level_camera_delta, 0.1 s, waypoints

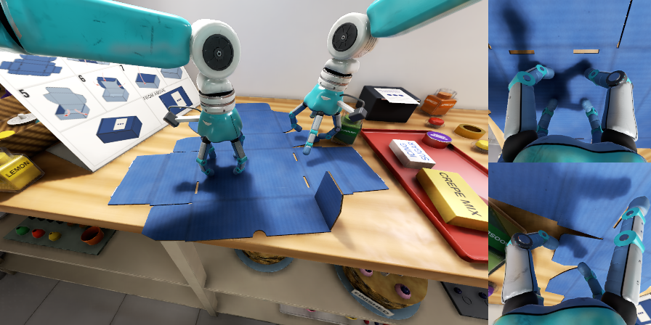R 170 253 403, -13 99 5, -93 -14 34, 43, tips 0 -29 113, 93 0 111, 0 27 111, -93 0 111. L -45 259 298, 1 100 -1, -75 1 66, 62, tips 0 38 123, 39 0 123, 0 -37 123, -38 0 123. Base. Head 0 41. Camera 274, 0 66 75, 100 0 0

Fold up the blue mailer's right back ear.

R477470499499500501484t500506497i503500498m500500500r498500498 L498515499500499501499t500500501i496500501m500499500r495500502 B500500500 E501497
